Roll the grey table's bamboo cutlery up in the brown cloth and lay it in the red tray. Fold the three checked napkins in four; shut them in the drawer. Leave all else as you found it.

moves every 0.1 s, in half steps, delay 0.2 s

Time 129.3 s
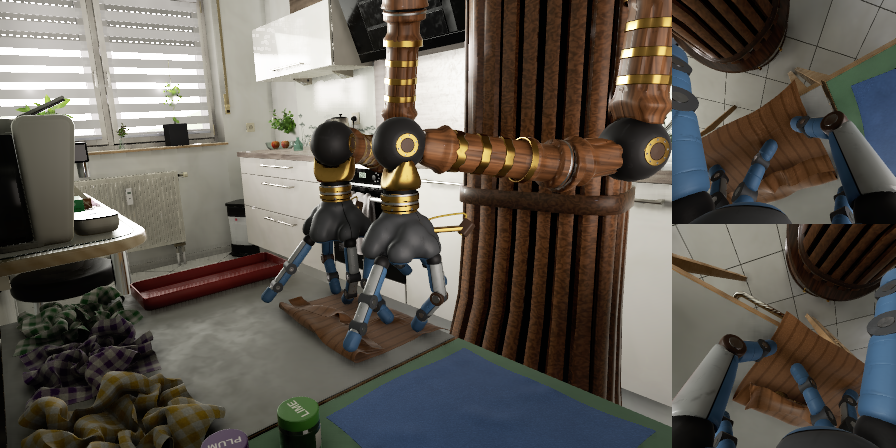C513 R497580460500600500537500407036t500472680i646500658m501527679r356500659e539516558 L522580426500600500579500438036t500527680i646500658m501471680r357500660e624519449

R497464507497504501500m499500500 L502464501499496502500m499503499
R496466511494512504500 L505466498495488507500
R494470515493518508500 L510470491494482509500
R491472518490522509500t500501499 L515470484494480510500
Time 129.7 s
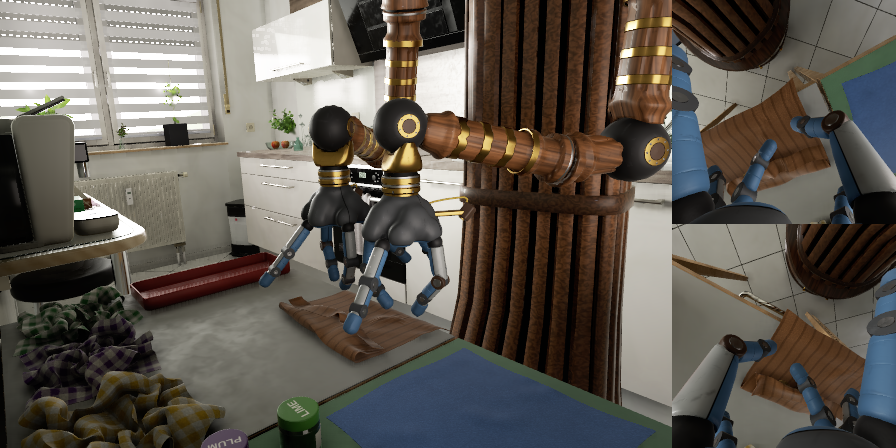C513 R496573461499600498534499406034t500473680i646500658m500526679r356500659e539516558 L522573426498600499580501440035t500527679i646500658m501472679r357500660e624519449

R487474523490522509500 L520474478494478510500
R483478526490522509500 L522478472493478512500
R483484528490522509500 L523484468494478510500
R482490529493518508500 L523490468494480509500
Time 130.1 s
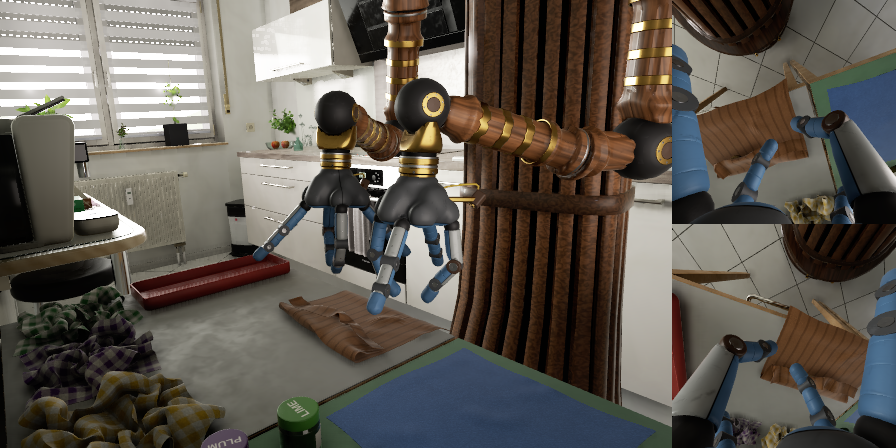C513 R494566465491599492518494402033t500474679i646500658m500526679r356500659e542514565 L526567421490599494588506454034t500527679i646500658m500473679r357500660e630519452

R486496525493514506500 L519494473494486509500
R488500519494510504500 L515498478496490505500
R493500512497506503500 L509500488497494503500
hold
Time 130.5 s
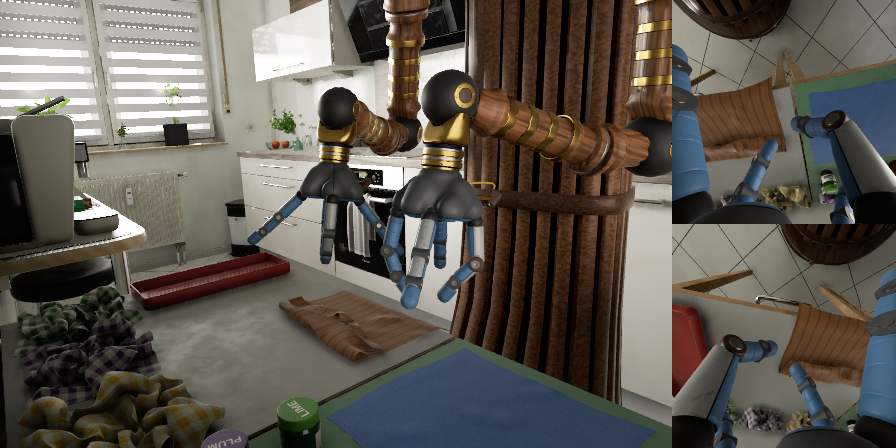C513 R490564470485598488505488401033t500474679i646500658m500526679r356500659e545511574 L531564413484598488594511466034t500527679i646500658m500473679r357500660e638518456

L499502502500500500500
hold
hold
B496500500
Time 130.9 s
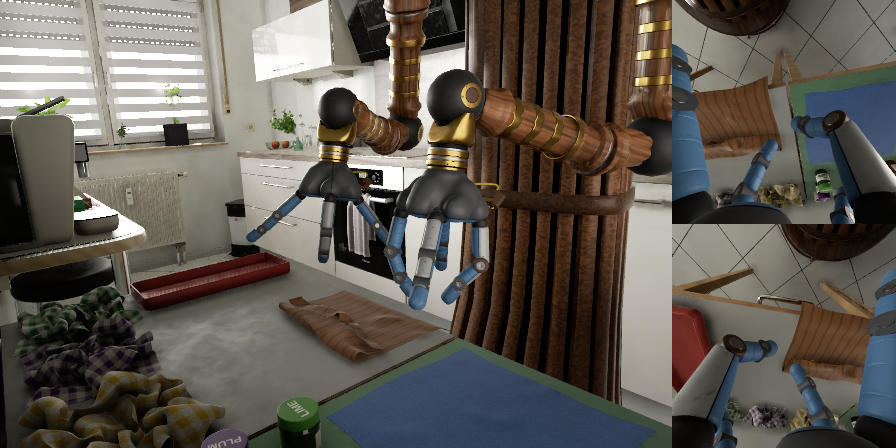C513 R489564470484598487504488401033t500474679i646500658m500526679r356500659e545510574 L531564412484598488594512467034t500527679i646500658m500473679r357500660e638518456

B484500500
B469500500
B457500500
B448500500
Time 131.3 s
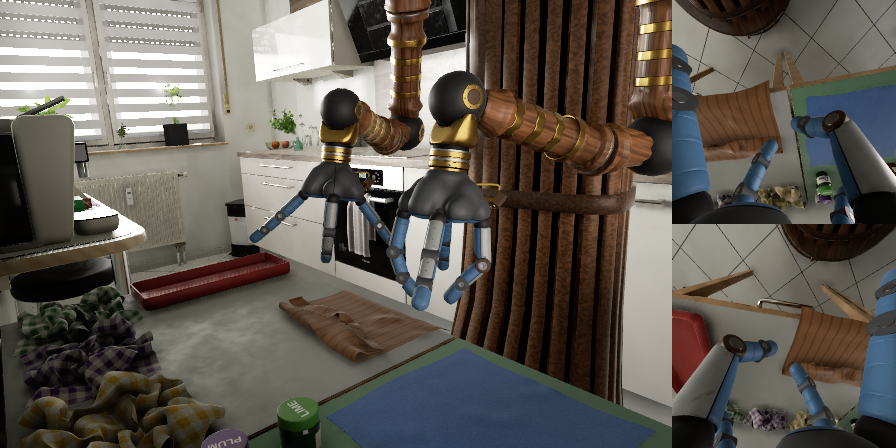C513 R492564473484598488504488401033t500474679i646500658m500526679r356500659e547510576 L533565415484598489594511467034t500527679i646500658m500473679r357500660e640518458

B443500500
R497504501 B444500500
B449500499
B459500499
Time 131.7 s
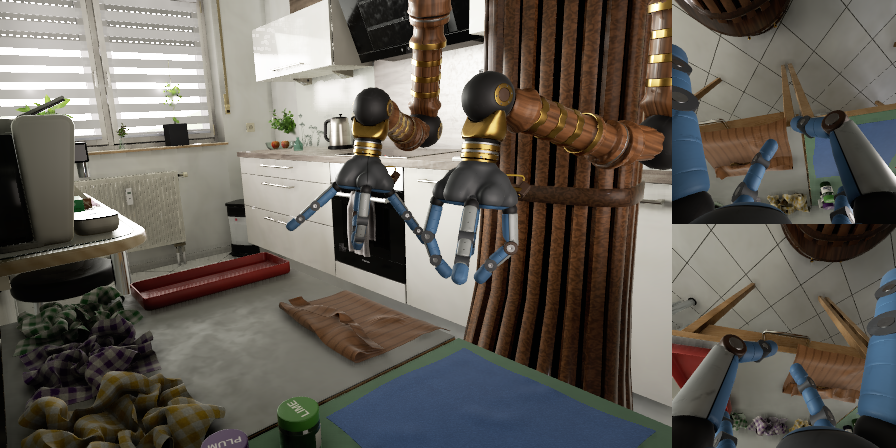C513 R509563491484598487504488401033t500474679i646500658m500526679r356500659e563510593 L551564433484598488594512467034t500527679i646500658m500473679r357500660e656518474

B471500500
B486499501
hold
hold
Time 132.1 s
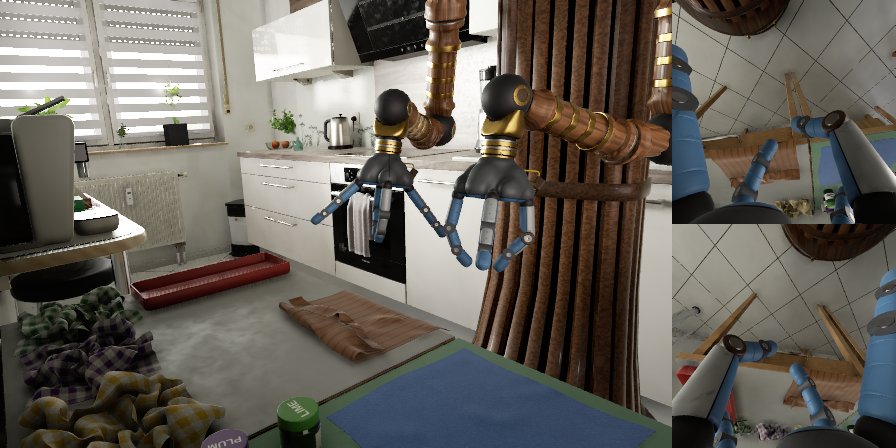C513 R520564503484598487504488401033t500474679i646500658m500526679r356500659e576510606 L561564445484598488594511467034t500527679i646500658m500473679r357500660e668518487

hold
hold
hold
hold
